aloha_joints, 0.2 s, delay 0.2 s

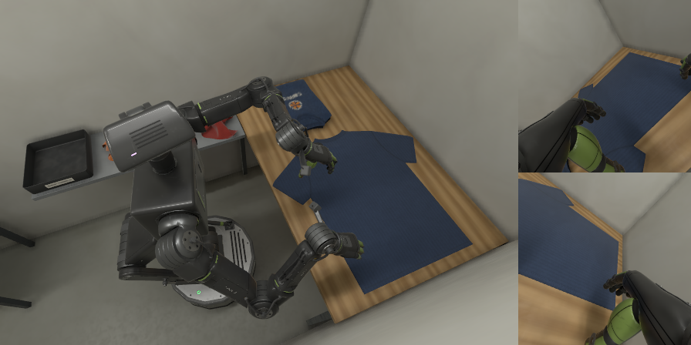R joints 41 26 -12 113 28 -109 20, 514 -253 163, -1 -1 -100, 100 0 -1, 87, tips 15 -4 124, 21 97 126, 4 98 125, -12 98 122, -28 99 105. L joints 99 14 -75 99 63 -102 81, 485 -18 275, 0 0 -100, -100 -3 0, 87, tips 15 5 124, 21 -97 126, 4 -98 125, -12 -99 122, -28 -99 105. Torso joints 362. Base. Camera 219 -464 1042, 9 53 -84, 99 -17 -1
[1.723, 0.239, -1.317, 1.730, 1.105, -1.776, 1.407, 0.91, 0.015, 0.005, 0.124, 0.021, -0.097, 0.126, 0.004, -0.098, 0.125, -0.012, -0.099, 0.122, -0.028, -0.099, 0.105, 0.715, 0.462, -0.202, 1.966, 0.489, -1.911, 0.355, 0.90, 0.015, -0.004, 0.124, 0.021, 0.097, 0.126, 0.004, 0.098, 0.125, -0.012, 0.098, 0.122, -0.028, 0.099, 0.105, 0.362, 0.000, 0.000, 0.000]

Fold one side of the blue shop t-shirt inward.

[1.723, 0.335, -1.447, 1.899, 1.114, -1.768, 1.633, 0.53, 0.015, -0.016, 0.124, 0.021, -0.079, 0.126, 0.004, -0.079, 0.125, -0.012, -0.080, 0.122, -0.027, -0.080, 0.109, 0.725, 0.488, -0.193, 1.792, 0.497, -1.761, 0.269, 0.53, 0.015, 0.016, 0.124, 0.021, 0.079, 0.126, 0.004, 0.079, 0.125, -0.012, 0.080, 0.122, -0.028, 0.080, 0.109, 0.363, 0.000, 0.000, 0.000]
